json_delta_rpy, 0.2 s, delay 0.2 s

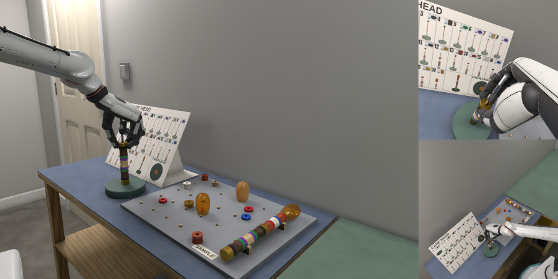R 517 281 180, 1 26 -97, 100 -8 -1, 20, tips 21 46 176, 34 87 179, 9 88 178, -14 60 80, -31 59 72. Base. Camera 220 -689 429, 54 80 -24, 83 -56 0

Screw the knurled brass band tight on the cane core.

{"arm": {"position": {"x": 0.2, "y": 0.9, "z": 0.7}, "rotation": {"roll": 0.0, "pitch": -0.2, "yaw": -15.6}, "grip": 0.04}}
